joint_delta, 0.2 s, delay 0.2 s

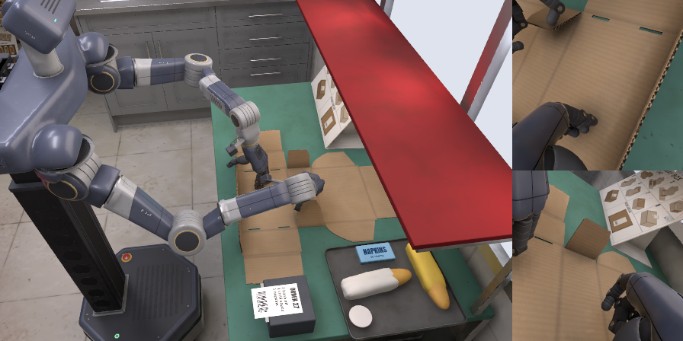R joints 14 57 -29 48 61 -75 -57, 649 -107 45, 5 10 -99, 46 88 12, 33, tips 20 14 109, 15 80 110, 6 43 74, -10 40 66, -21 39 60. L joints 13 77 -86 74 73 -85 30, 477 15 44, -43 27 -86, -74 44 51, 96, tips 16 9 123, 22 -106 124, 4 -104 124, -12 -107 122, -28 -105 102. Torso joints 581. Base. Camera 424 -880 982, 7 69 -72, 99 -12 -1

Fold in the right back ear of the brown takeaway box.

R478484502461499543473501t495498501i500501500m500500500r500500500l500500500 L485491494463511495479499t500499500i501490495m499473493r500499501l500500500 T499 B500500500
